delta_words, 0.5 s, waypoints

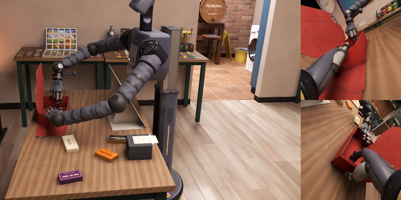R -530 749 1902, -5 100 -4, 21 -3 -98, 35, tips 15 21 123, 24 72 125, 6 72 126, -10 41 57, -21 39 60. L -477 784 1667, -11 84 53, 47 52 -72, 25, tips 51 -106 73, 26 -139 103, 5 -154 102, -17 -145 98, -39 -118 91. Base. Camera 790, 2 35 94, 100 -5 0

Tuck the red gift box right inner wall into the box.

R right 3 down 34 away 1 tipnear 3 tipright 4 open 1t501500501i500500500m500500500r499504522l500500500 L left 2 down 13 tipright 1 open 3t501503503i501495494m500500500r500501500l500495493 B500500500
